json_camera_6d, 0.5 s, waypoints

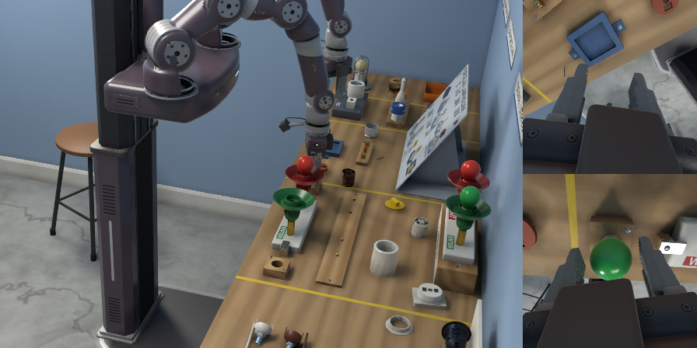R 142 -5 2009, -5 88 47, 1 47 -88, 64. L 208 -230 2151, -6 88 47, -83 22 -51, 50. Base. Camera 1792, 5 -88 -47
{"right": {"position": [0.142, -0.005, 2.009], "rotation": [0.999, 0.040, 0.036, 0.013, 0.470, -0.883], "gripper": 0.064}, "left": {"position": [0.208, -0.230, 2.151], "rotation": [0.550, 0.423, -0.720, -0.833, 0.218, -0.508], "gripper": 0.050}, "base": [0.000, 0.000, 0.000]}

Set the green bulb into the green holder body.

{"right": {"position": [0.142, -0.005, 2.009], "rotation": [0.998, 0.051, 0.029, 0.001, 0.473, -0.881], "gripper": 0.040}, "left": {"position": [0.208, -0.230, 2.151], "rotation": [0.548, 0.421, -0.723, -0.834, 0.214, -0.508], "gripper": 0.050}, "base": [0.000, 0.000, 0.000]}
